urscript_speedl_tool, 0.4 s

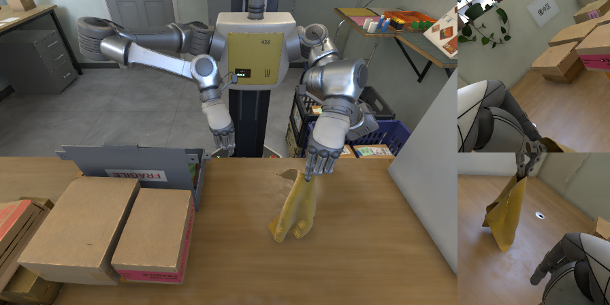R -8 491 545, 9 100 2, 28 0 -96, 24, tips 14 23 134, 17 79 136, 7 47 80, -11 44 71. L 187 422 365, -8 98 -19, 37 20 91, 0, tips 17 -42 135, 18 -56 136, 7 -49 67, -11 -46 60. Base. Camera 682, -1 69 72, 100 1 0

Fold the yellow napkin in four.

speedl(in_tool([0.000, 0.000, 0.000, 0.00, 0.00, 0.00]), a=5) # right
rq_move(196) # right
set_thumb([0.000, 0.000, 0.000]) # right
set_index([0.000, 0.000, 0.000]) # right
set_middle([0.000, 0.000, 0.000]) # right
set_ring([0.000, 0.000, 0.000]) # right
speedl(in_tool([0.016, 0.103, -0.066, -0.22, -0.02, -0.06]), a=5) # left
rq_move(254) # left
set_thumb([0.000, 0.000, 0.000]) # left
set_index([0.000, 0.000, 0.000]) # left
set_middle([0.000, 0.000, 0.000]) # left
set_ring([0.000, 0.000, 0.000]) # left
set_base([0.000, 0.000, 0.000])
